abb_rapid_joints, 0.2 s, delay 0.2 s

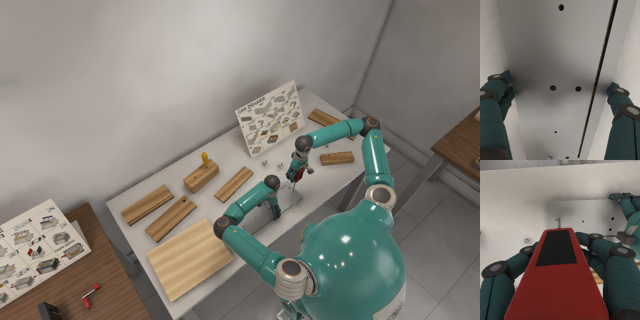R joints 109 70 -75 120 102 -88 -16, 418 -164 186, 0 0 -100, 0 100 0, 35, tips 0 -27 144, 12 25 146, -12 26 146. L joints 92 31 -73 98 -105 89 84, 433 -12 20, 1 1 -100, 100 -3 1, 120, tips 0 71 147, 12 -66 147, -12 -66 147. Torso joints 429. Base. Camera -72 534 1403, 48 -36 -80, -62 -79 -2
T_ROB_R: MoveAbsJ [109.5,70.4,-74.9,120.0,102.4,-87.8,-16.0], vmax, fine, tool0;
T_ROB_R: g_MoveTo 34.8;
T_ROB_R: Set_thumb [0.0,-26.9,144.4];
T_ROB_R: Set_index [11.5,24.5,146.0];
T_ROB_R: Set_middle [-11.5,25.6,146.0];
T_ROB_L: MoveAbsJ [91.6,31.1,-73.1,98.2,-105.5,88.6,84.0], vmax, fine, tool0;
T_ROB_L: g_MoveTo 119.6;
T_ROB_L: Set_thumb [0.0,71.1,146.5];
T_ROB_L: Set_index [11.5,-65.6,147.5];
T_ROB_L: Set_middle [-11.5,-65.5,147.5];
Set_torso [428.7];
Set_base [0.0,0.0,0.0];

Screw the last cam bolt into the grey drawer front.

T_ROB_R: MoveAbsJ [109.3,70.3,-75.0,120.0,102.3,-87.7,-16.0], vmax, fine, tool0;
T_ROB_R: g_MoveTo 20.2;
T_ROB_R: Set_thumb [0.0,16.5,119.8];
T_ROB_R: Set_index [11.5,-10.5,129.0];
T_ROB_R: Set_middle [-11.5,-9.2,131.0];
T_ROB_L: MoveAbsJ [91.5,30.9,-73.0,97.5,-104.9,88.7,83.5], vmax, fine, tool0;
T_ROB_L: g_MoveTo 104.6;
T_ROB_L: Set_thumb [0.0,18.1,148.6];
T_ROB_L: Set_index [11.5,-21.7,148.5];
T_ROB_L: Set_middle [-11.5,-21.6,148.5];
Set_base [0.1,0.1,0.0];
